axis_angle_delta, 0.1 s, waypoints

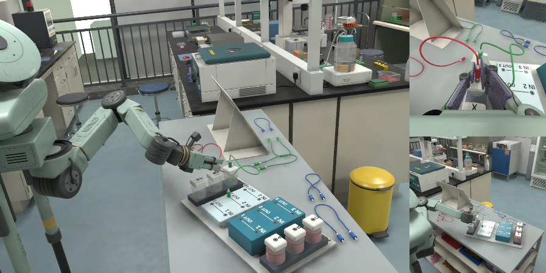R 732 64 131, 74 43 -52, 51 -86 0, 11. Base. Camera 591 -1078 750, 9 91 -41, 99 -13 -8

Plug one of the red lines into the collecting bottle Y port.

position: -0.4 -0.1 -0.4; rotation: -0.61 0.71 -0.35 0.9; gripper: 0.9
base: 0.0 0.0 0.0
